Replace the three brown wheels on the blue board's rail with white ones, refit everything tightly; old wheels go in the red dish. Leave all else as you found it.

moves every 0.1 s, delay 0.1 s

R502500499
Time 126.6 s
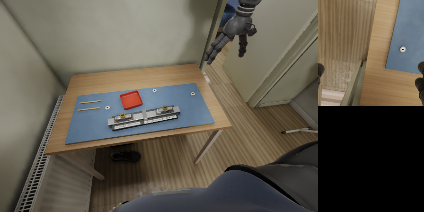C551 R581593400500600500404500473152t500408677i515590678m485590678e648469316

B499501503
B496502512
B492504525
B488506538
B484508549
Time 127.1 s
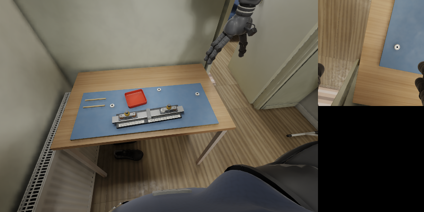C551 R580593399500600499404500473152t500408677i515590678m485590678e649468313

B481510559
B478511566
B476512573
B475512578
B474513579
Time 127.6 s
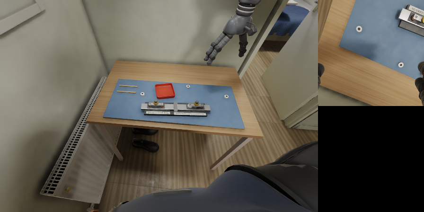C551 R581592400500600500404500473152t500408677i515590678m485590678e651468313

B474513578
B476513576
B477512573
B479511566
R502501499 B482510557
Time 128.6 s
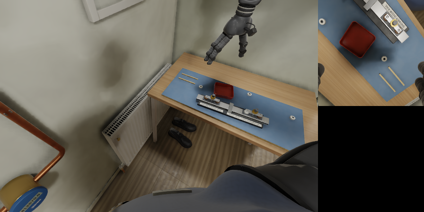C551 R581592400501600499404500473152t500408677i515590678m485590678e648468316

hold
hold
hold
hold
R501501499
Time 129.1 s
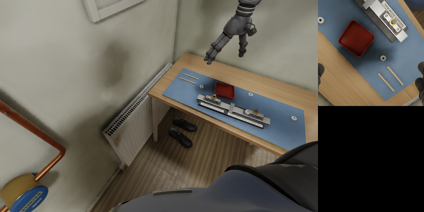C551 R581592400500600499404500473152t500408677i515590678m485590678e648468316

hold
hold
hold
hold
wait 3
R500504494500505500500t500507500i500494500m500494500
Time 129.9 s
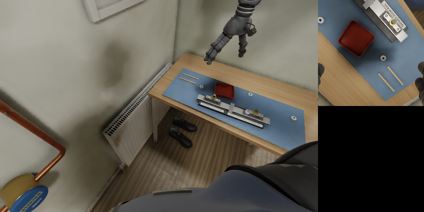C551 R581593400500600499404500473152t500408677i515590678m485590678e648468316

R499510488500511500500t500512500i500488500m500488500
R496519478500520500500t500511500i500489500m500489500
R493526469500529500500t500509499i500490499m500490499
R492532462500535501500t500507499i500490499m500489499
R491534459500539501500t500506500i500489500m500489500
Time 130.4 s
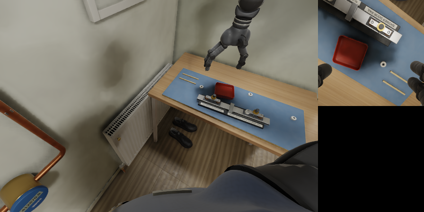C551 R577603388500600500401500514127t500424677i515573678m485573678e654476316

R491531460500538501500t500506500i500488500m500488500
R491524464500535500500t500507500i500488500m500487500
R493516471500527500500t500508500i500488500m500488500
R496507482500517501500t500508500i500488500m500488500
R499503491500509501500t500508500i500488500m500488499
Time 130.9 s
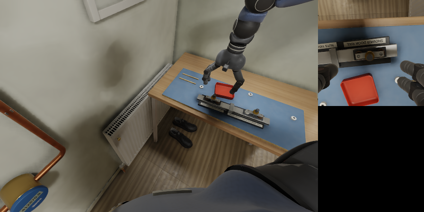C551 R572614372500600501423500564098t500434677i515555678m485555678e659483316

Rt500509500i500488496m500488495
R502501499t500509500i500488490m500488489
Rt500510500i500487483m500487484
Rt500509500i500489486m500489487
Rt500512493i500490492m500490493
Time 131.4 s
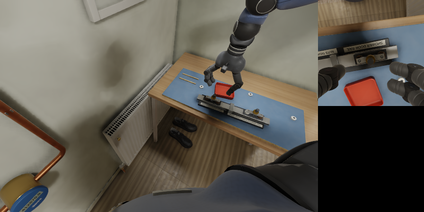C551 R572614371500600500425500566061t500450677i515533661m485533661e660484316

Rt500512488i500491498m500491498
R503501498t500512484i500494499m500494499
Rt500512488i500496500m500496500
Rt500509493i500498500
Rt500507498m500499500
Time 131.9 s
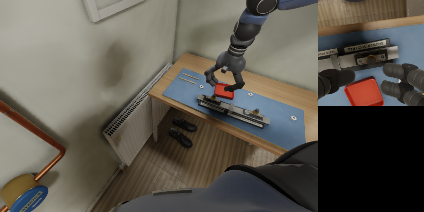C551 R573614371500600500425500566035t500468659i515526660m485525660e660484316

Rt500505500
Rt500498501i500495498m500496498
R502500499500502500500t500502500i500499500m500500499
R502500499500507500500m500501500
R501504499500516500500i500502501m500502501
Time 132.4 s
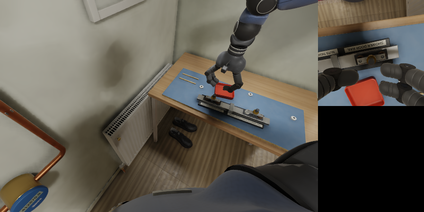C551 R573614371500600500428500569030t500472659i515524660m485524659e660484316

R501511499500528500500t500502500
R502517499500536500500
R502521498500539500500
R502519498500535501500
R502512499500526501500e493507516
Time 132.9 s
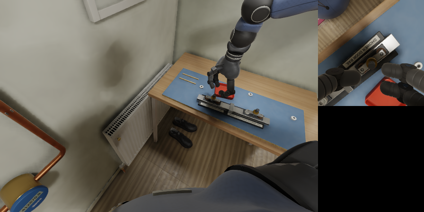C551 R573623370500600500485501599029t500473659i515525660m485525660e660488320

R502505499500515500500e492503514
R501502499500507500500e490498512
hold
hold
R502500499
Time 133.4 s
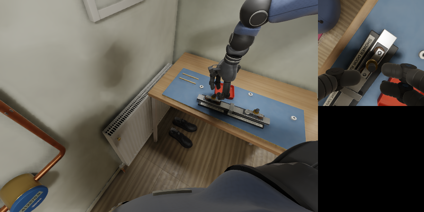C551 R573624370500600499494501600029t500473659i515525660m485525660e660490321

R502503499
R501509499
R501515499
R501519499
R502520498
R502517499
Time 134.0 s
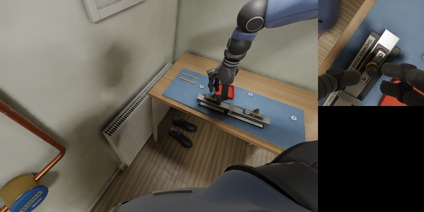C551 R572630370500600499494501600029t500474659i515525660m485525660e659492325

R501512499
R501508499
R502504499
R502502499
R502501499500501501500
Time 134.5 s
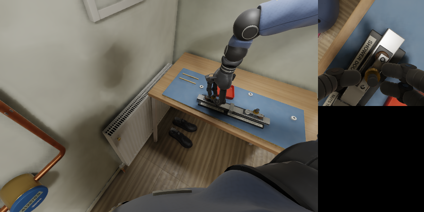C551 R573635370500600499494501600029t500474659i515525660m485525660e659494326

Rt500503500i500497500m500498500
Rt500505500i500495500m500495500
Ri500495500
Rt500504500i500495500m500495500
Rt500503500i500495500m500495500
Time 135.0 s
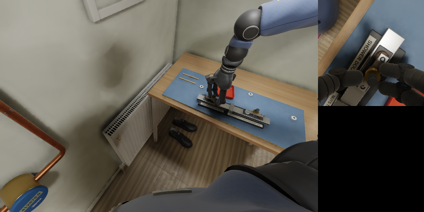C551 R573635370500600499495501600019t500478659i515520660m485520660e659494326

Rt500503500i500495500m500495500
Rt500498500i500499500m500495500
Rm500495500
Rt500500499i500499499m500501500
Rt500507497i500494498m500497498
Rt500513493i500489495m500492495
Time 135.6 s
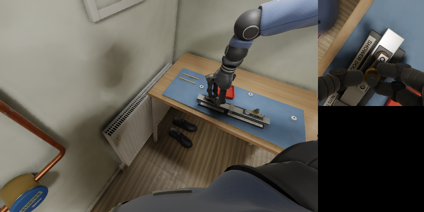C551 R573635370500600499495501600014t500479658i515517660m485515660e659494326

Rt500513494m500490495
Rt500512494i500489494
Ri500489495m500491496
hold
hold
R501500499500487500500
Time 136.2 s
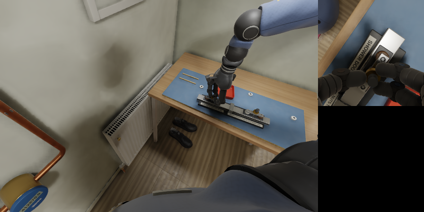C551 R573635370499600499495501600010t500482658i515516660m485513659e659494326

R502500499501474500500
R502500500501463500500t500512494i500488494
R502500500500456500500t500514492i500486493m500490495
R502500500500452500500t500515491i500485492m500488494e487493512
R502500499500451500500t500516491
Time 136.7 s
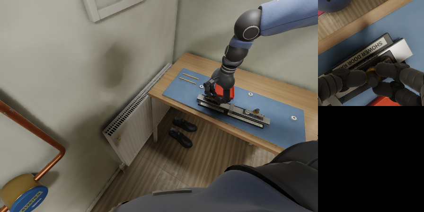C551 R573635370500600499433500574009t500482658i515515660m485513659e658492326

R502500499500451500500i500485492
R502500499500452500500t500515491
R501500499500452500500
R501500499501452500500
R501500499501451500500e488495511
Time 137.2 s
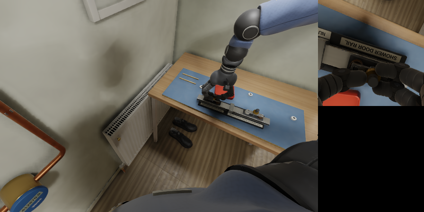C551 R573635370500600499400500504009t500482658i515515660m485513659e656489326

R502500499500451500500
R502500499500452500500
R502500498500452500500
R502500498500452501500
R502500498500451501500
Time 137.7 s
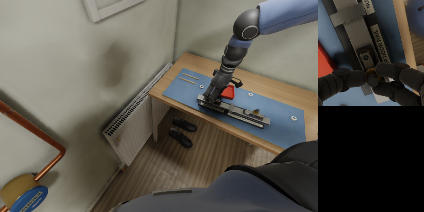C551 R573635371500600499434499425009t500482658i515515660m485513659e654486326

R502500498501451500500
R502500498501451500500
R502500498500452500500
R502500498500452500500
R503500498500452500500
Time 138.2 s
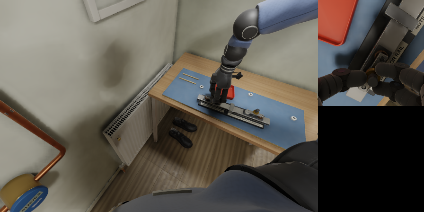C551 R572635371500600499517499402009t500482658i515515660m485513659e650482327

R503500498500451501500
R503500498500451501500
R503500499500452500500
R503500499501452500500e487496511
R503500499500452500500
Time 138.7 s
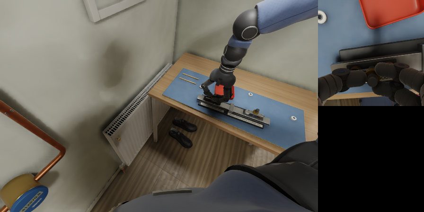C551 R572635370500600499588499452009t500482658i515515660m485512659e648479327

R503500499500452501500
R503500499500452500500
R503500499500452500500
R503500500500452500500
R503500500500452501500
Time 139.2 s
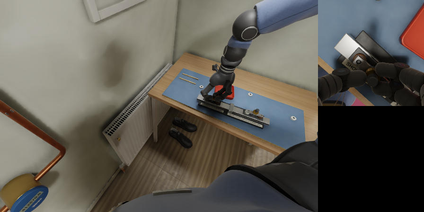C551 R572635370500600499589500546009t500482658i515515660m485512659e645476328

R503500500501453501500t500511494i500489494m500492496
R503500500501460500500t500503499i500496499m500498499
R502500500500469500500t500499500i500501500m500501500
R502501500500483500500t500498500i500502500m500502500
R502501500500494500500t500497499i500503499m500503499
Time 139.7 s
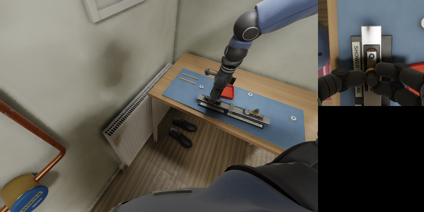C551 R572635370500600499544501590013t500480658i515517660m485514660e644474327

Rt500497499i500504499m500505499
Rt500493501i500508500m500511500
Rt500494501i500506501m500509501
R501500499500504500500t500498501
R501500499500515500500t500501500i500501500m500501501
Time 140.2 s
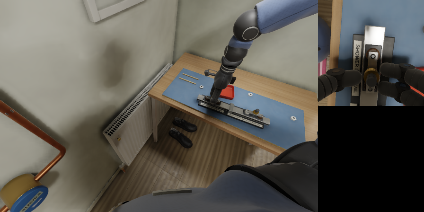C551 R572635370500600499544501590028t500473659i515524660m485524660e643474327

R501501499500527500500
R501501499500538500500
R501500500500544500500
R501500500500547500500
R502501500500548500500
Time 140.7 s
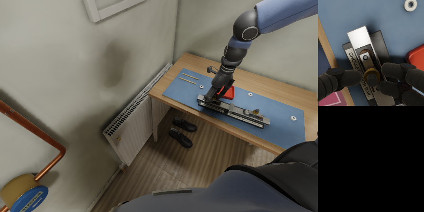C551 R572635370500600499588500548027t500474659i515524660m485524660e646476327

R502501500500548500500
R501500500500548500500
R501500500500548500500
R502500500500548500500
R502501500500548500500
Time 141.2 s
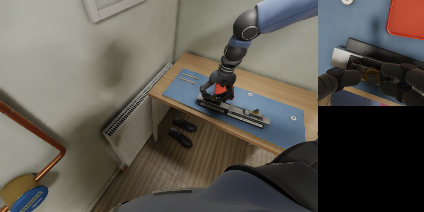C551 R572635371500600499593500463027t500474659i515524660m485524660e649480327

R502501500500548500500
R502501499500547500500
R502500499500547500500
R502500499500548499500
R502501500500548499500
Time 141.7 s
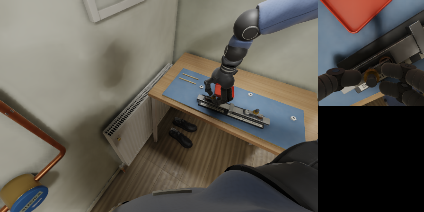C551 R572635371499600499530500405027t500474659i515524660m485524660e651483327

R502501500500548500500
R503500499500548500500
R503500498500548500500
R502500499500548500500
R502501499500548500500
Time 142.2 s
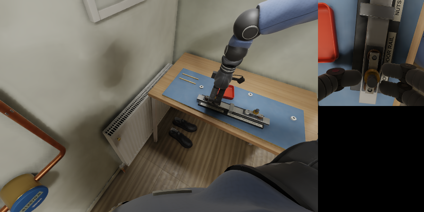C551 R573635371500600499438500421027t500474659i515524660m485524660e654486326

R502501499500548500500
R502500498500548500500
R502500498500548500500
R502500498500548500500
R501501499500548500500e495506511
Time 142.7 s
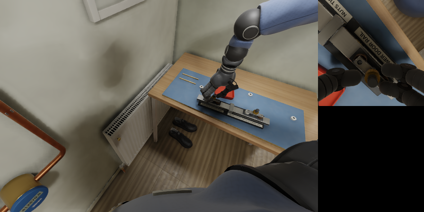C551 R573635370500600500401500489027t500474659i515524660m485524660e656489326

R501501499500548500500
R501501499500548500500
R501500498500548500500
R501500498500548500500
R501500498500548500500
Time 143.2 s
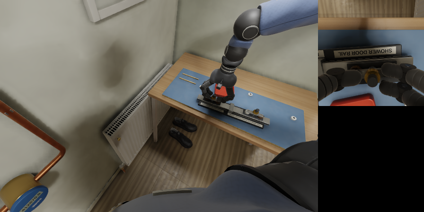C551 R573635370500600499435501576027t500474659i515524660m485524660e658492326

R501501499500548500500
R501501499500544500500t500505500i500495500m500494500
R501501499500537501500
R501500499500526501500t500505500i500495500m500494500
R502500500500512500500t500503500i500495500m500494500
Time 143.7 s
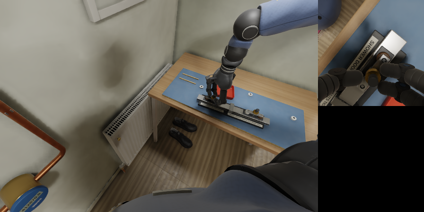C551 R572635370500600499499501600019t500479659i515520660m485519661e659494326

Rt500503500i500495500m500494500
Rt500498500i500495500m500494500
Rt500501499i500499499m500498499
R502501498500495500500t500506496i500496497m500496496
R502501498500484500500t500511494i500493496m500493495
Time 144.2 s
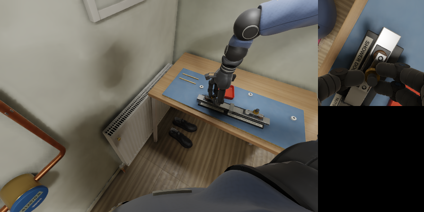C551 R572635370500600499502501600013t500480658i515517660m485515661e659494326

R502500499501471500500t500511494i500492495m500491494e490497510
R502500499501460501500t500510495i500490495m500490495
R502500499500455501500
R502500499500452500500
R501500499500452500500m500491496
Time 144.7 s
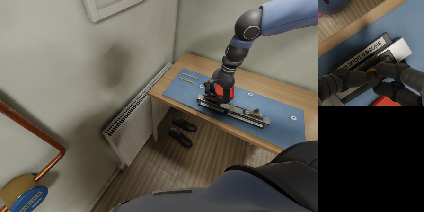C551 R573635370499600499437500577010t500482657i515516659m485514659e658492325

R501500499500452500500
R501500499501452500500
R501500499501451500500
R501500499500451500500e487494512
R501500499500451500500
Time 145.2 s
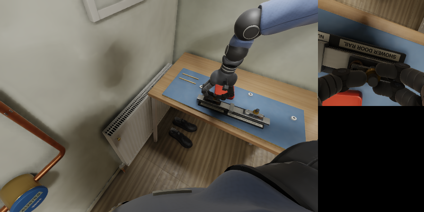C551 R573635370500600499400500500010t500482657i515516659m485513660e656489326

R501500498500452500500
R501500498500452500500
R501500498500451500500
R501500498501452501500
R501500498501451501500
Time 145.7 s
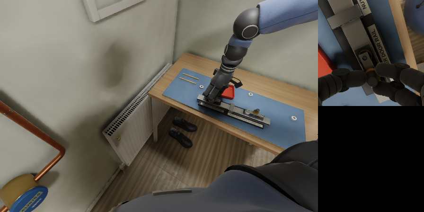C551 R572635370500600499431499428010t500482657i515516659m485513660e654486326

R502500498500452500500
R502500498500452500500
R502500498500452500500
R502500498500452500500
R502500498500451500500e487496512
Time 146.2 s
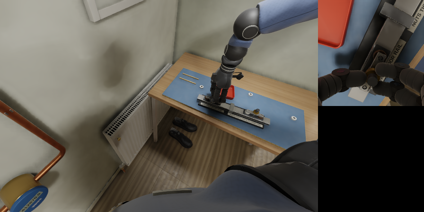C551 R572635371500600499511499401010t500482658i515515659m485513660e651482327

R502500498500451501500
R502500498500452501500
R502500498500452500500
R502500498500452500500
R502500499500452500500
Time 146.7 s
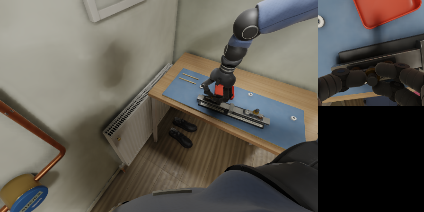C551 R572635370500600499584500446010t500482657i515515659m485513660e649480327

R502500499500452500500
R502500499500452500500
R502500499500452500500
R503500499500452501500
R502500499500452501500
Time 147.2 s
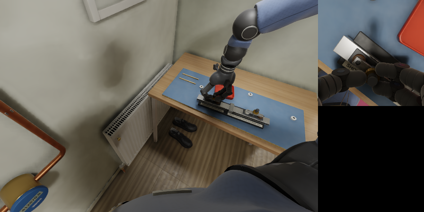C551 R572635370500600499595500531010t500482657i515515659m485513660e646476327

R502500499501452500500t500510496
R502500499501457500500t500505498i500495498m500496498
R502500499500464500500t500499500i500499500m500501500
R502501499500476500500t500498500i500501500m500501500
Rt500497500i500502500m500502500
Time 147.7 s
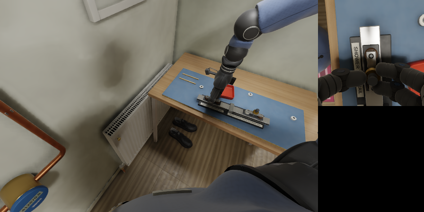C551 R572635370500600499545501589013t500480658i515517660m485514660e644474327

R501501499500498500500t500496499i500504499m500503499
Rt500493501i500507500m500510500
Rt500496501i500508500m500511500
Ri500504500m500509500
Ri500501500m500503500
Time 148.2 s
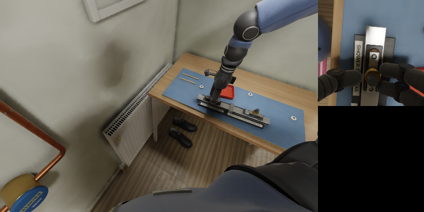C551 R572635370500600499543501590028t500474658i515525660m485525660e644474327

R502500499500503500500m500499500
R502500500500513500500
R501500500500525500500
R501501500500537500500
R501501499500544500500
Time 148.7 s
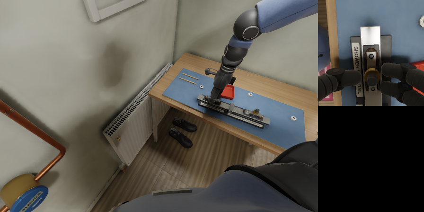C551 R572635370500600499571501571027t500474659i515524660m485524660e645475327

R501501500500547500500
R502500500500548500500
R502500500500548500500
R501500500500548500500
R501501500500548500500
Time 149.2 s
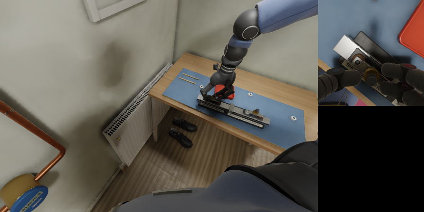C551 R572635370500600499600500499027t500474659i515524660m485524660e648478327

R502501500500548500500
R502500500500550500500
R502500500500550500500
R502501500500550500500
R503501499500551500500
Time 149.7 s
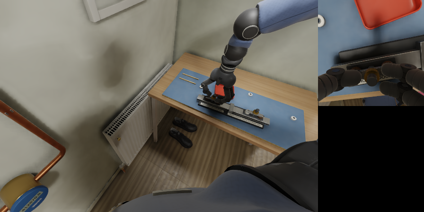C551 R572635371499600499561500421027t500474659i515524660m485524660e651482327

R503500499500550500500
R502500499500549500500
R502501499500550500500
R502501499500549499500
R502501499499548500500
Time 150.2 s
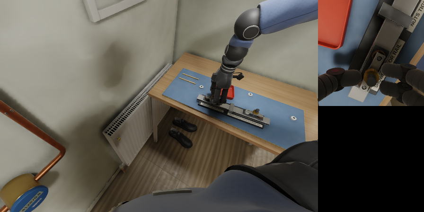C551 R572635371500600500474500404027t500474659i515524660m485524660e653485326

R502500499500548500500
R503500499500548500500
R502500499500548500500
R502501499500548500500
R502501498500548500500
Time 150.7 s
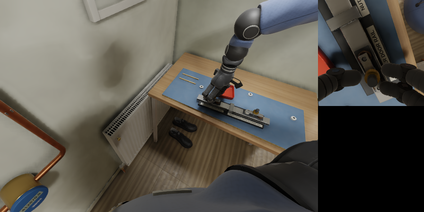C551 R573635370500600500405500467027t500474659i515524660m485524660e655488326

R502501498500548500500e496506510
R501500499500547500500
R501500499500548500500
R501500498500548500500
R501501498500547500500
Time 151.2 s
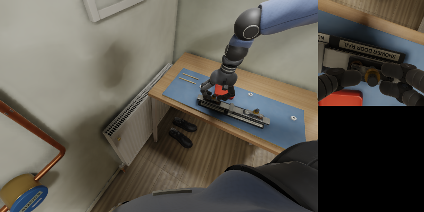C551 R573634370500600500415500552027t500474659i515524660m485524660e657491326

R501501499500548500500
R501501499500548501500
R501500499500548501500t500501500i500499500m500498500
R502500499500542500500t500505500i500495500m500495500
R501501499500534500500
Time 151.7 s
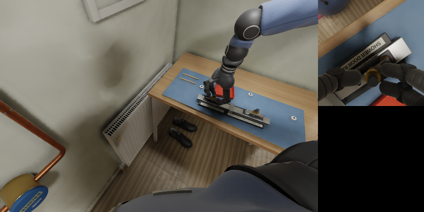C551 R572634370500600500483500599025t500476659i515523660m485522660e659493326

R501501499500522500500t500504500i500495500m500495500
Rt500503500i500495500m500495500
Rt500503500i500495500m500495500
R501500499500500500500t500503500i500495500m500495500
Rt500500499i500499499m500499499
